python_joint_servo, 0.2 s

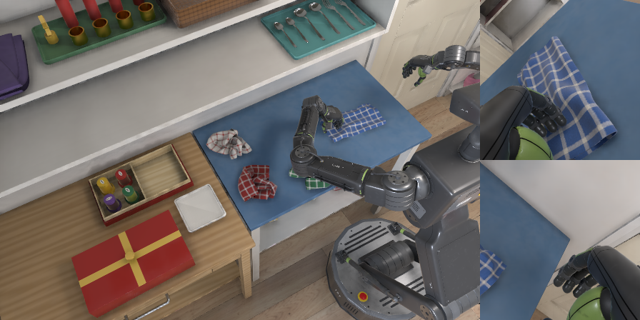R joints 87 66 -75 122 -114 77 -128, 467 -244 1004, 1 1 -100, 100 10 1, 40, tips 15 19 124, 21 74 125, 4 75 126, -12 75 122, -28 77 109. L joints 70 31 -82 74 108 -62 -62, 513 78 819, 0 -2 -100, 7 100 -2, 42, tips 15 -19 125, 21 -75 125, 4 -75 125, -12 -76 122, -28 -78 109. Torso joints 387. Base. Camera -269 856 2206, 50 -21 -84, -45 -89 -4
right.servo_j([1.522, 1.145, -1.316, 2.136, -1.983, 1.342, -2.230])
right.gripper.move(0.040)
right.move_thumb(0.015, 0.019, 0.124)
right.move_index(0.021, 0.074, 0.125)
right.move_middle(0.004, 0.075, 0.126)
right.move_ring(-0.012, 0.075, 0.122)
right.move_little(-0.028, 0.077, 0.109)
left.servo_j([1.226, 0.546, -1.428, 1.289, 1.884, -1.075, -1.084])
left.gripper.move(0.042)
left.move_thumb(0.015, -0.019, 0.125)
left.move_index(0.021, -0.075, 0.125)
left.move_middle(0.004, -0.075, 0.125)
left.move_ring(-0.012, -0.076, 0.122)
left.move_little(-0.028, -0.078, 0.109)
torso.move(0.387)
base.move(0.000, 0.000, 0.000)

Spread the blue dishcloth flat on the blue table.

right.move_ring(-0.013, 0.075, 0.121)
left.servo_j([1.217, 0.543, -1.427, 1.281, 1.880, -1.070, -1.094])
